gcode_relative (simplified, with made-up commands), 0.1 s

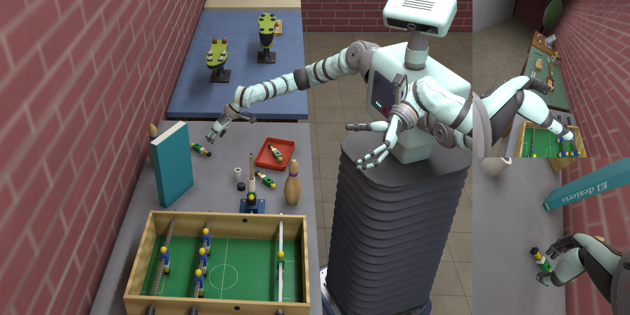R 547 -395 73, 15 -38 -91, 92 38 -1, 38, tips 12 14 104, 20 64 105, 6 65 105. L 441 385 534, 91 -33 -27, -25 -93 29, 81, tips 13 10 103, 18 -89 104, 3 -89 105. Base. Camera 958 1154 1185, -24 -76 -60, -95 32 -3

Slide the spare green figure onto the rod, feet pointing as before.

T1 G91 G1 X14.6 Y-8.3 Z-1.3 A-3.4 B-1.3 C1.5 S37.5
